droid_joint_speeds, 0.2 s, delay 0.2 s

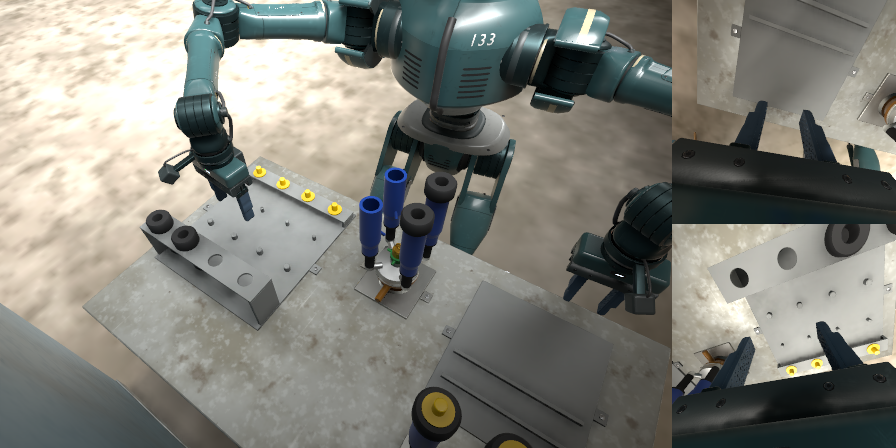R joints 106 46 -107 86 -78 87 -130, 518 -270 971, -1 0 -100, -21 -98 0, 75. L joints 101 74 -99 108 -87 90 -147, 416 367 950, 1 0 -100, -4 -100 0, 40. Torso joints 362. Base. Camera 868 186 1537, -54 -34 -77, -48 88 -5

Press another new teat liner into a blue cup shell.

[-0.26, -0.04, 0.05, -0.81, -0.01, -0.02, -0.66, 0.32, 0.00, 0.00, 0.00, 0.00, 0.00, 0.01, 0.00, 0.64, -0.002, 0.000, 0.000, 0.00]
